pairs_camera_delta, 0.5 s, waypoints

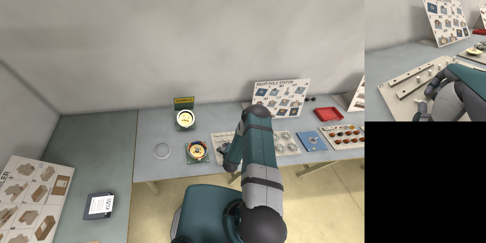R 270 173 1029, -38 -1 93, 82 -47 33, 8, tips 17 31 106, 18 63 108, 6 44 74. Base. Head 14 55. Camera 1758, 0 -57 -82

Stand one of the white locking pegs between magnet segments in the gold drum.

position x=-1 y=+4 z=+10 rotation rx=+2.1 ry=-0.9 rz=+3.2 thumb thumb_x=+1 thumb_y=+0 thumb_z=+0 index index_x=+0 index_y=+0 index_z=+0 middle middle_x=+0 middle_y=+0 middle_z=+0 | base forward=+0 left=+0 turn_left=+0.0
